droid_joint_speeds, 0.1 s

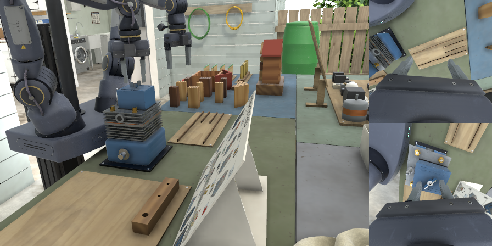R joints -36 16 7 107 -18 72 111, 325 -34 274, 0 0 -100, 87 49 0, 46. L joints -28 -5 -22 114 -23 75 -4, 326 263 274, 0 0 -100, 30 96 0, 92. Torso joints 525. Base. Camera 926 -806 462, -45 82 -34, 88 47 -5

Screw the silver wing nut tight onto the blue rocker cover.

[0.20, 0.02, 0.26, 0.00, -0.06, 0.02, -1.87, 0.58, 0.00, 0.00, 0.00, 0.00, 0.00, 0.00, 0.00, 0.16, 0.000, 0.000, 0.000, 0.00]
